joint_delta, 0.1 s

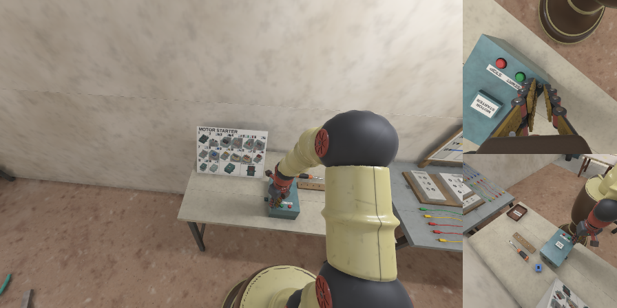R joints 7 8 38 109 0 26 143, 463 -53 122, -1 0 -100, -50 87 0, 14. Torso joints 258. Base. Camera 55 186 968, 66 -4 -75, -6 -100 0

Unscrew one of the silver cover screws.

R501500500499501500570501
